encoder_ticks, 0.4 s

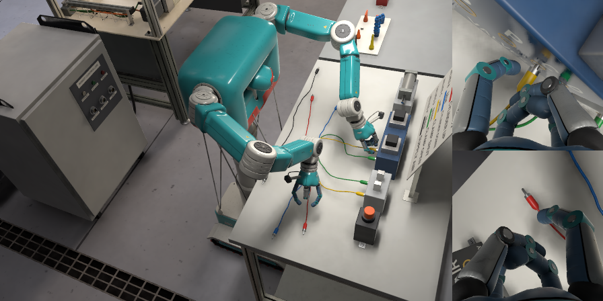R joints 84 50 -106 110 69 -88 -19, 420 -311 100, 12 -54 -84, -16 82 -55, 0, tips 0 16 98, 23 0 123, 0 -16 74, -23 0 123. L joints 84 21 -102 78 56 -55 -89, 565 47 70, 51 -2 -86, 86 -2 51, 0, tips 0 -16 98, 20 0 123, 0 16 74, -19 0 123. Torso joints 557. Base. Camera 754 -1122 1437, -41 52 -75, 88 45 -16
3005,2613,846,3298,2833,1045,1831,0,0,16,98,23,0,123,0,-16,74,-23,0,123,3009,2291,890,2932,2683,1424,1033,0,0,-16,98,20,0,123,0,16,74,-19,0,123,557,0,0,2048

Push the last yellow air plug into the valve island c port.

3005,2612,845,3297,2833,1045,1831,0,0,24,85,23,0,123,0,-17,80,-23,0,123,3004,2282,881,2994,2607,1363,1157,0,0,-23,85,20,0,123,0,17,79,-20,0,124,557,0,0,2048
